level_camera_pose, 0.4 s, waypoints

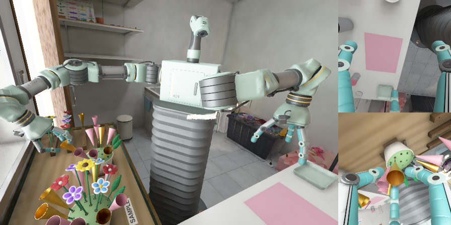R -411 384 559, 41 82 40, 33 -55 77, 45, tips 0 -31 146, 26 15 147, -27 15 147. L 406 266 462, 0 100 0, -92 0 38, 142, tips 0 82 147, 71 -41 147, -71 -41 147. Base. Camera 591, 3 36 93, 100 -8 0
R397596390541582540533445577045t500500500i500500500m500500500 L602566366500600500408500538142t500500500i500500500m500500500 B500500500

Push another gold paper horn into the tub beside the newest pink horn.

R396594389541582539534446577046t500501500i500499500
